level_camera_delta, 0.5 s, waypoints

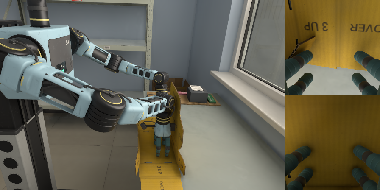R 100 533 685, 2 100 0, -3 0 100, 59, tips 19 -38 131, 19 37 131, -19 38 131, -19 -38 131. L 127 513 913, 8 96 -26, -1 26 96, 57, tips 19 38 131, 19 -36 131, -19 -37 131, -19 38 131. Base. Camera 1331, 1 38 92, 100 -3 0

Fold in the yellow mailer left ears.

R502513498500501497486t500506500i500495502m500501500r500499500 L462510437525499501504t500500500i500496500m500499500r500500500 B499500500
